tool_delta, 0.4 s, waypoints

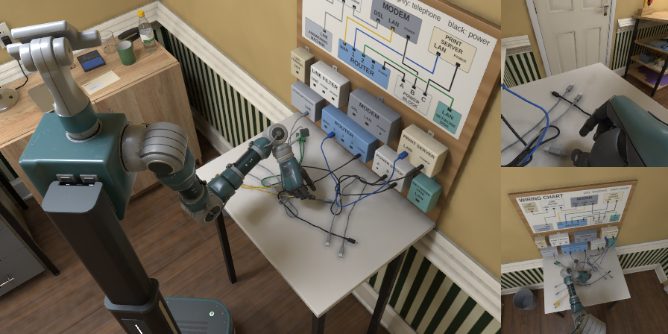R 111 1188 887, 60 79 -10, -15 0 -99, 10, tips 15 29 124, 15 64 126, 7 44 74, -10 40 66, -21 39 59. Base. Camera 1248, -6 76 65, 100 8 0

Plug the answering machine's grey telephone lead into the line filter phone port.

R506492525501500500499t500500500i500500501m500500500r500500499l500500500 B500500500
